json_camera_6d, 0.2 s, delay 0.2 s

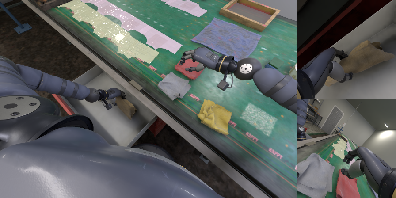R 166 -151 546, -42 7 90, -64 -74 -24, 21, tips 15 29 124, 23 65 125, 6 65 125, -10 40 66, -21 39 60. L -193 13 810, 6 48 88, -67 67 -32, 42, tips 15 -16 124, 24 -73 125, 6 -73 126, -10 -43 56, -22 -42 51. Base. Head 22 62. Camera 1348, 0 -47 -88
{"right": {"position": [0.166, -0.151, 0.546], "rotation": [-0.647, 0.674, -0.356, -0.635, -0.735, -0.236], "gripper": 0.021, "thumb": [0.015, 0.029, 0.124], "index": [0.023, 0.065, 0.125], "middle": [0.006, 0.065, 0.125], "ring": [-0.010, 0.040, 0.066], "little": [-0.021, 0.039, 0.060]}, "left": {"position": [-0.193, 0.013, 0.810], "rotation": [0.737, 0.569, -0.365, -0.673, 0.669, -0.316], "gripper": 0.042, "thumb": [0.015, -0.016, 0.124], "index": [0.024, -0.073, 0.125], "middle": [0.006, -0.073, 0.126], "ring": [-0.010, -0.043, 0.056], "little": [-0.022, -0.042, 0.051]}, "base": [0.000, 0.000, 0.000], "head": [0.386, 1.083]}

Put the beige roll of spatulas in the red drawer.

{"right": {"position": [0.166, -0.151, 0.546], "rotation": [-0.647, 0.674, -0.356, -0.635, -0.735, -0.237], "gripper": 0.021, "thumb": [0.015, 0.028, 0.124], "index": [0.023, 0.065, 0.125], "middle": [0.006, 0.065, 0.125], "ring": [-0.010, 0.040, 0.066], "little": [-0.021, 0.039, 0.059]}, "left": {"position": [-0.193, 0.016, 0.817], "rotation": [0.738, 0.575, -0.355, -0.673, 0.669, -0.315], "gripper": 0.028, "thumb": [0.016, -0.034, 0.121], "index": [0.023, -0.064, 0.124], "middle": [0.006, -0.064, 0.123], "ring": [-0.010, -0.044, 0.056], "little": [-0.021, -0.042, 0.051]}, "base": [0.000, 0.000, 0.000], "head": [0.387, 1.083]}
